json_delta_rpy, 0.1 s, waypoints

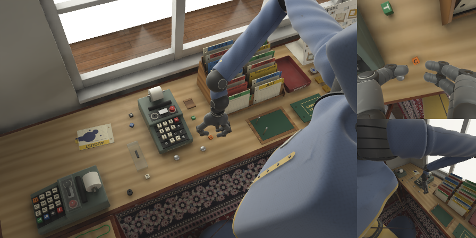R 463 -282 49, -2 2 -100, -74 -67 0, 34, tips 0 -29 158, 15 28 160, -15 28 160. Base. Camera 177 455 1357, 30 -45 -84, -80 -60 3

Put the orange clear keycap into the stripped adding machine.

{"arm": {"position": {"x": -0.5, "y": -0.7, "z": -4.9}, "rotation": {"roll": -0.6, "pitch": -0.9, "yaw": 21.5}, "grip": 0.22, "thumb": {"thumb_x": 0.0, "thumb_y": -1.4, "thumb_z": 0.2}, "index": {"index_x": 0.0, "index_y": 0.8, "index_z": -0.1}, "middle": {"middle_x": 0.0, "middle_y": 0.1, "middle_z": -0.1}}, "base": {"forward": -0.2, "left": -0.4, "turn_left": 0.0}}
